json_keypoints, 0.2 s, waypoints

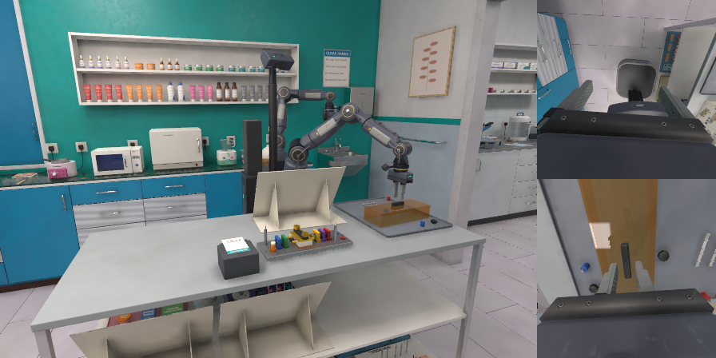R 419 -596 121, -1 -1 -100, -11 99 0, 28. L 419 151 385, 0 0 -100, 0 -100 0, 110. Base. Camera -527 -1747 537, 25 94 -23, 97 -26 -1
{"right": {"points": [419.6, -595.7, 241.0, 421.6, -620.3, 121.1, 416.1, -572.4, 120.9]}, "left": {"points": [419.6, 151.1, 504.6, 419.4, 86.2, 384.6, 419.3, 216.2, 384.7]}, "base": [0.0, 0.0, 0.000]}

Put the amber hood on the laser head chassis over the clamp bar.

{"right": {"points": [420.9, -595.8, 219.0, 422.6, -618.5, 99.1, 417.6, -574.6, 98.9]}, "left": {"points": [419.3, 151.0, 504.7, 419.2, 86.1, 384.6, 419.2, 216.1, 384.7]}, "base": [0.6, -0.2, 0.000]}
